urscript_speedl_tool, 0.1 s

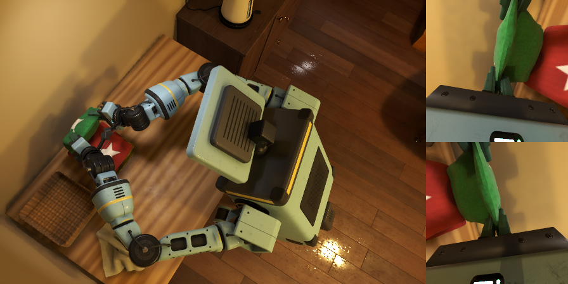R -336 1201 574, -86 44 24, -39 -89 23, 8. L -390 1203 479, -62 44 65, 39 89 -23, 9. Base. Camera 1412, 9 92 37, 100 -10 0

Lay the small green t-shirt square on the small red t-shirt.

speedl(in_tool([0.015, -0.075, -0.045, -0.07, 0.04, 0.04]), a=5) # right
rq_move(244) # right
speedl(in_tool([0.007, 0.073, -0.044, 0.08, -0.01, 0.02]), a=5) # left
rq_move(244) # left
set_base([0.000, 0.000, 0.00])
